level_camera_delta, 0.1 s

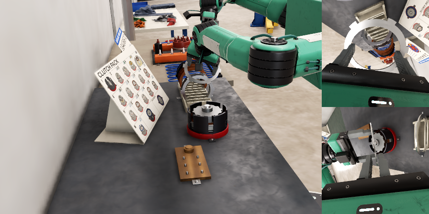R 148 311 1336, -22 69 -69, -3 70 71, 16. L 129 378 1254, -1 75 67, -88 -33 35, 90. Camera 1450, -3 39 92, 100 7 0

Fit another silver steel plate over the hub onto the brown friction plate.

R498509531513499496500 L501515480484505502503
